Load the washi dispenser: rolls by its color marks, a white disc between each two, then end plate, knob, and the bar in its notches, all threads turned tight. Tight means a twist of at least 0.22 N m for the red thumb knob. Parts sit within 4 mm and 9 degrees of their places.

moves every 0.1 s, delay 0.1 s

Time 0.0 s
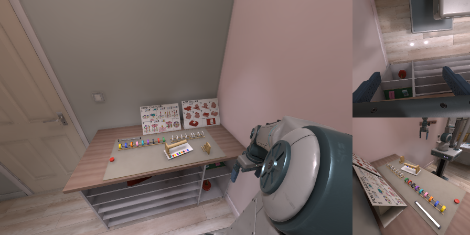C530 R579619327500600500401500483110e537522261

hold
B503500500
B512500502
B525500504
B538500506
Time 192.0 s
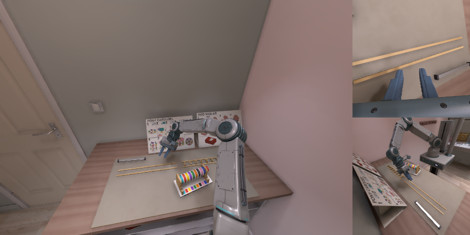C530 R477655391453585475413451494028e557570345

R470506508519474497500
R470506508518474497500
R471507507514473496500
R471506507511471495500
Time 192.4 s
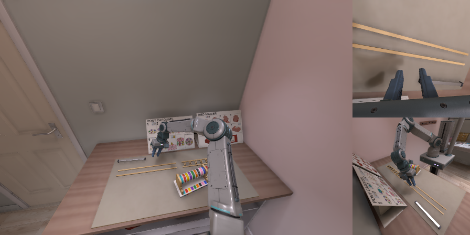C530 R465658395465592484422462450028e545572349

R471506507510470494500
R472507507510470493500
R472506507510471493500
R471506507509471493500
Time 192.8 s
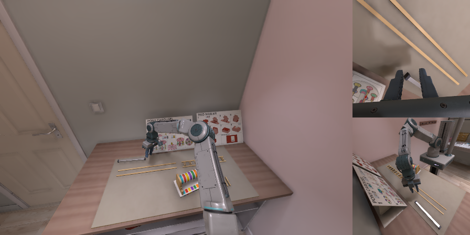C530 R452660398480597486450478417028e529578353

R471506508509470493500e460519500
R472506508509470493500e462519498
R474505507509474494500
R478503506508479495500
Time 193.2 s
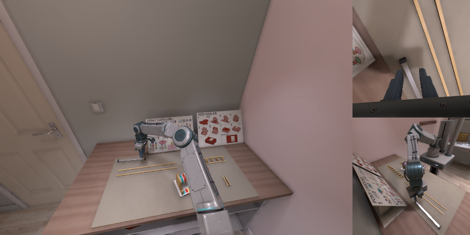C530 R440663401495600493489493401028e511585353

R488502503504487497500
R496501502
R501500501
hold
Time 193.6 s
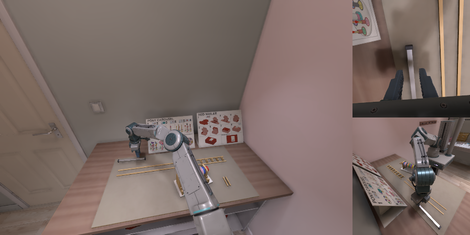C530 R434664403500600499510499400028e503588352

hold
hold
R491512499
R482523498
R483528498
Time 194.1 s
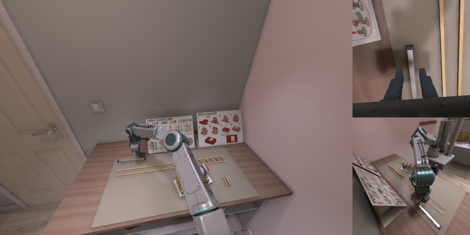C530 R433665403500600500509500400028e501589352

R492523499
R499514500501500501500
R500507500
hold
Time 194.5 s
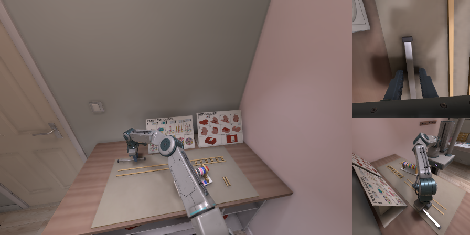C530 R429675402500600500509500400028e497596352

hold
R500499500500500500481
hold
hold
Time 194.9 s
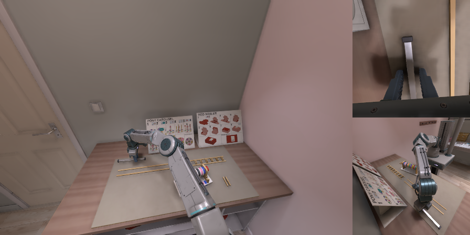C530 R429675403500600500509500400016e497596352

hold
hold
R500500500500500500497
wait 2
R505482497500501500500
R511467493500505500500
R520465488501516501500e527465500
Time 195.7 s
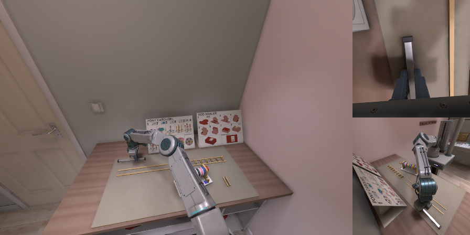C530 R429673402500600500509500400011e498594351

R528477482500526501500
R535484479500532501500
R538486477500533501500
R539488476501533501500
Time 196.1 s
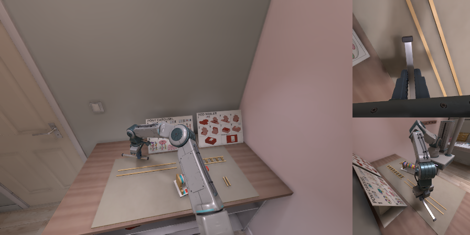C530 R440662395499600501476501403011e511577350

R539489476500533501500
R539488475500533501500
R539488476500533501500e525464475
R539488476500533501500
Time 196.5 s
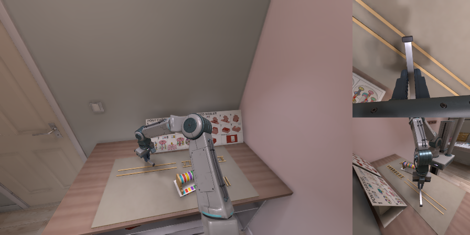C530 R456657385498600503433501425011e524559341

R539488476500533502500
R538488476500533502500
R538488476500533502500
R539488476499533502500
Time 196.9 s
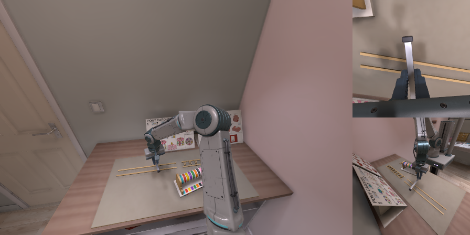C530 R473652374498600505406500466011e532544328

R539488476499533502500
R539488476500533502500e510476459
R539488476500533502500
R539488476500532502500
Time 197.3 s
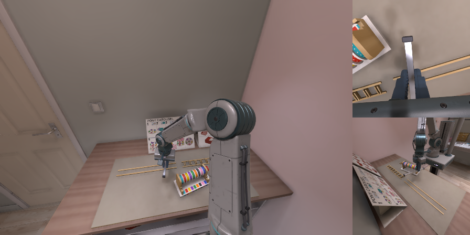C530 R489647364497600507401496514011e536533311

R539488476500532503500
R539488476499533503500
R539489476499533503500
R537492477500532503500
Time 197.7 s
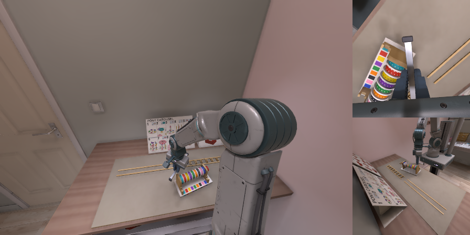C530 R506642353496600508419492559011e536525290

R534496479500531503500
R530506482499527502500
R525517485499521502500
R516528491499512501500
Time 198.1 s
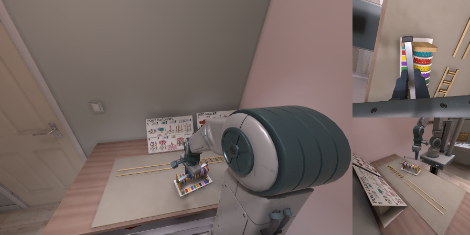C530 R520641345496599510453489588011e532522276

R508532495
R502522498
R500508499
hold
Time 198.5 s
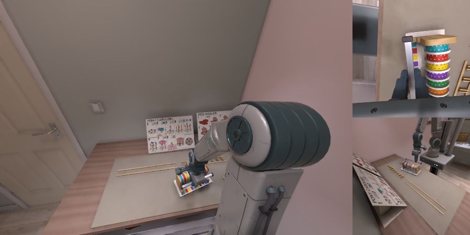C530 R524652341496599509463490593011e537523284

hold
R499507507504499501500
R497514511507499502500
R496516511507500502500
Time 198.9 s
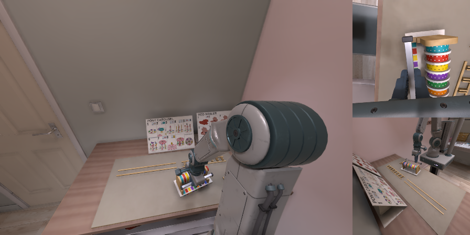C530 R524654342496599512463488592011e538524286

R496514509505500502500
R498513505
R500512503
R500508502
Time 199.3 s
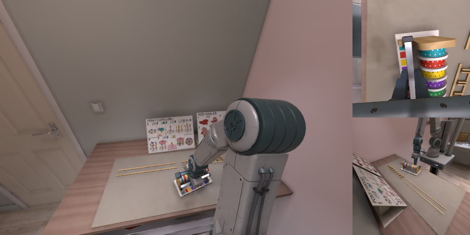C530 R523660346493598519463480591011e539526294

hold
hold
hold
R500490501
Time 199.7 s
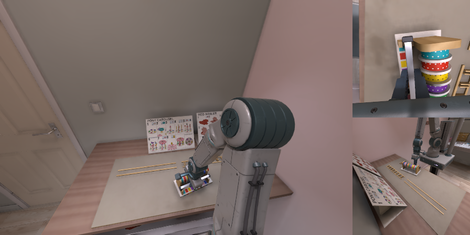C530 R523662346493598518463480591011e539527297

R500483500
R500485500
R501494499
hold
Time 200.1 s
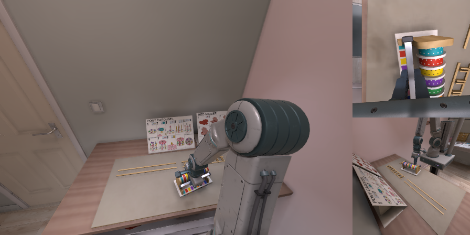C530 R523657346493598519463480591011e539525291

R500501499
R500503499
R500507500
R500508501
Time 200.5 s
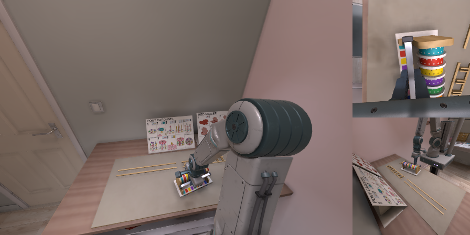C530 R523658346493598519463480591011e539525291

R500508501
R500508501
R500507501
R500504500
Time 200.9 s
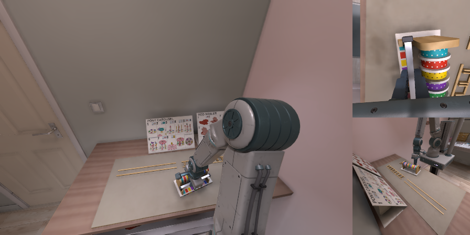C530 R523661346493598519463480591011e539526296

hold
hold
hold
hold
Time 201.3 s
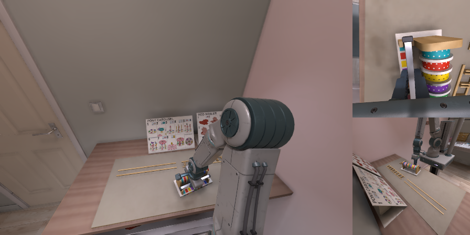C530 R523662346493598519463480591011e539527297

hold
R500490499e505496489
R500482499
R502485498
R501495498500501500500
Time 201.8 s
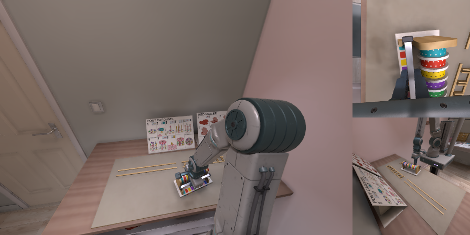C530 R523659346493598519463480591011e540526292

hold
hold
R500503500
R500506501
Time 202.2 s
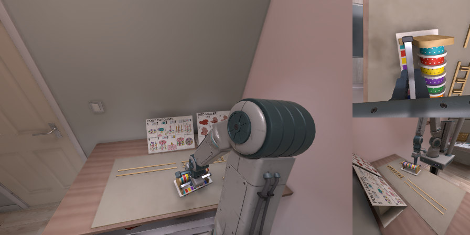C530 R523658345493598519464480591011e540525291

hold
hold
R500500500
hold
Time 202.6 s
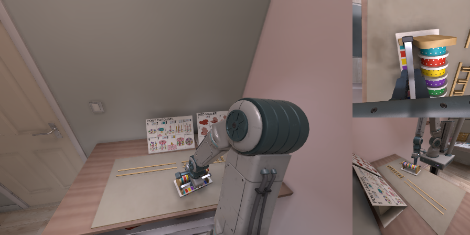C530 R523659346493598519464480591011e540526293

hold
hold
R500489500
R500481500
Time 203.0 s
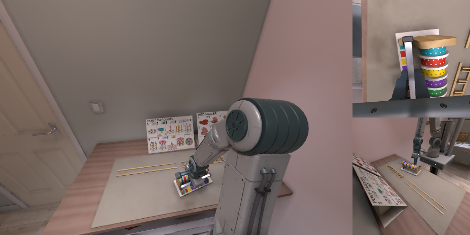C530 R523659346493598519464480591011e540526293

R500485499500499500500
hold
R500500501
hold
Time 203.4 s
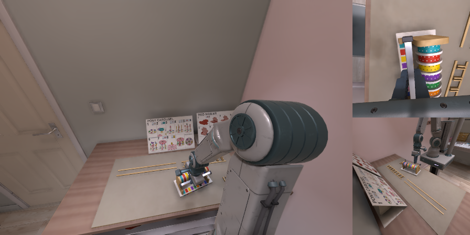C530 R523654346493598519463480591011e539524287

R500503499
R500507500
R500509500
R500509500
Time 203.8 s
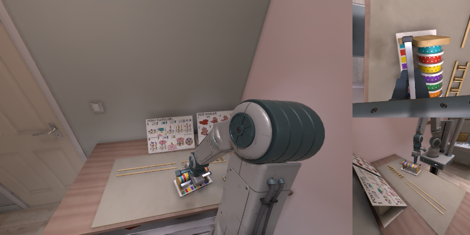C530 R523655346493598519463480591011e540524288

R500508500
R500507500
hold
hold
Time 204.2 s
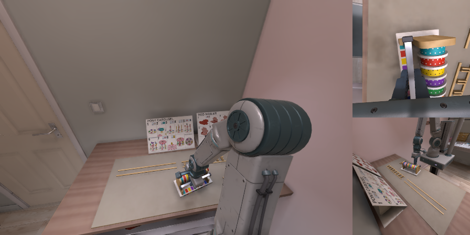C530 R523659345493598518463480591011e540526292

hold
hold
Re502502496
hold
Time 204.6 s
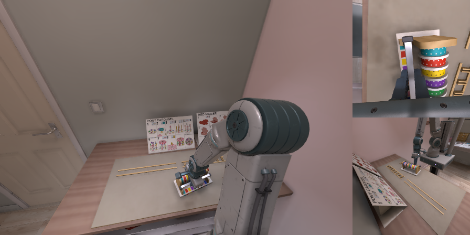C530 R523659345493598519463480591011e540526293

R500499500e499506489
Re497508485
R500499500e495510482
Re493511481
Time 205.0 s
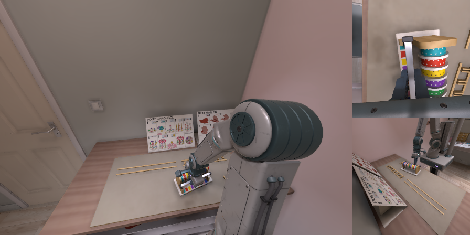C530 R523655346493598519463480591011e540524289

Re489513479
Re485515477
R500499500e482516476
Re481518477
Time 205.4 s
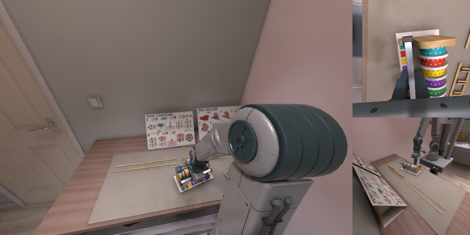C530 R523647346493598519463480591011e536521280

Re481519478
Re482520479
Re483521480
Re484522482
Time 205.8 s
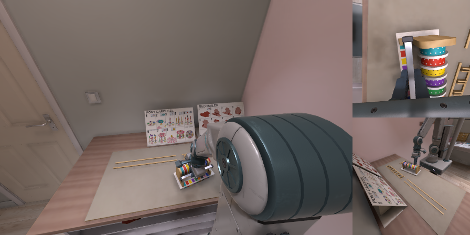C530 R523638346493598519463480591011e528521271

R500500500e485522483
Re487522484
R501500500e489523486
Re490521487
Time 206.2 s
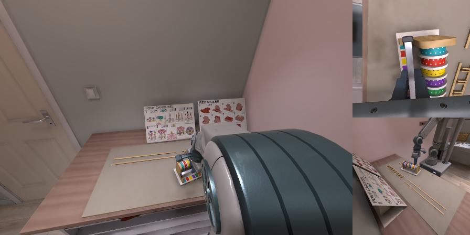C530 R523629346493598519463480591011e521521263

Re492518490
R500501500e494514493
Re496511495
hold
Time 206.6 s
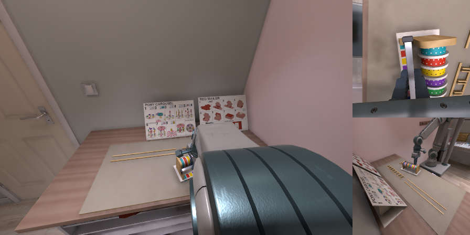C530 R523623345493598519463480591011e518522259

Re499505498
hold
hold
hold
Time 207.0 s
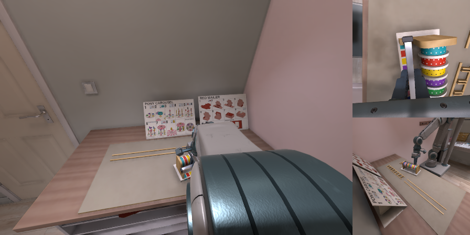C530 R523621346493598519463480591011e517523258

hold
R499504500
R499507501
R499509501501500500500
R499508501
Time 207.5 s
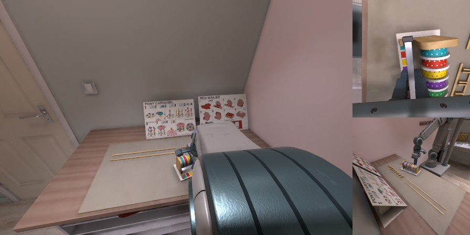C530 R523623346493598519463480591011e518523258

hold
hold
R500500500
hold
hold
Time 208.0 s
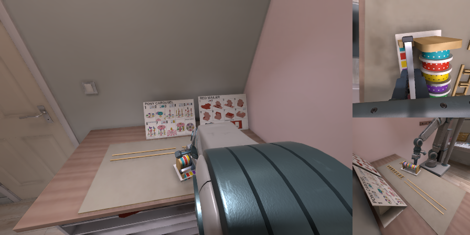C530 R523625346493598520463479591011e518523259

R500501500
R500502499
R500504499
R500504500
R500504501
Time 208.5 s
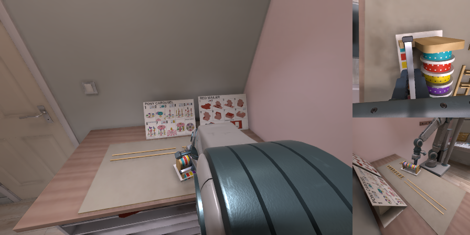C530 R523626346493598519463479591011e519523260

R500504501
R500504500
hold
R501504499
R501505498499500499500
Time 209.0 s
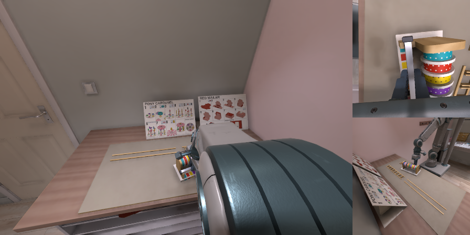C530 R523626346492598520463479590011e519523260

R501506498497500498500
R501505499496500498500
R501504499494500497500
R500505499493500497500
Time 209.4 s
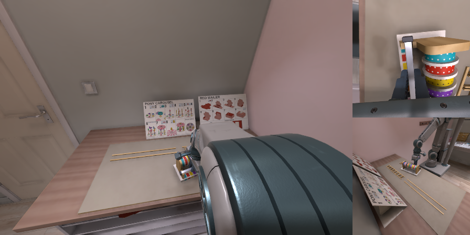C530 R523628345494598517463482591011e520522262

R500505499495500498500
R500504500
hold
hold
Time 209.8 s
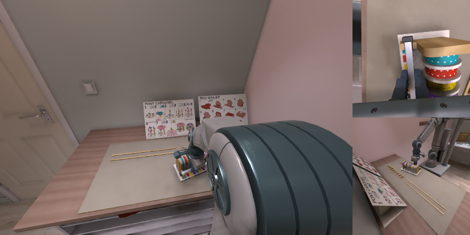C530 R523629346496599510462489592011e524522267

hold
R500502499507500503506
R500502499513500505510
R500502499510500504500
